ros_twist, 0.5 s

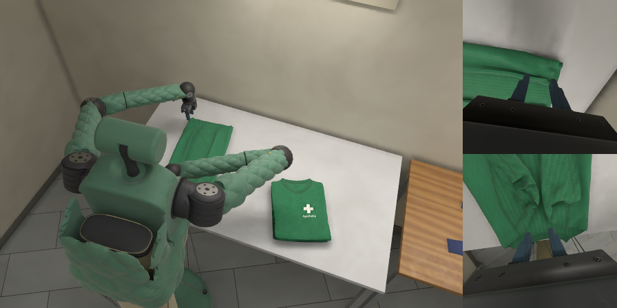R 343 5 917, 0 -2 -100, 0 -100 2, 33. L 874 122 926, 2 -1 -100, 100 -7 3, 40. Base. Camera -559 -487 2609, 58 14 -80, 27 -96 2

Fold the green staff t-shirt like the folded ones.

right_twist: {linear: {x: -0.004, y: 0.000, z: 0.000}, angular: {x: 0.03, y: 0.00, z: 0.01}}
right_gripper: {position: 0.033}
left_twist: {linear: {x: 0.001, y: 0.018, z: 0.001}, angular: {x: 0.00, y: 0.04, z: 0.13}}
left_gripper: {position: 0.040}
cmd_vel: {linear: {x: 0.000, y: 0.000}, angular: {z: 0.000}}
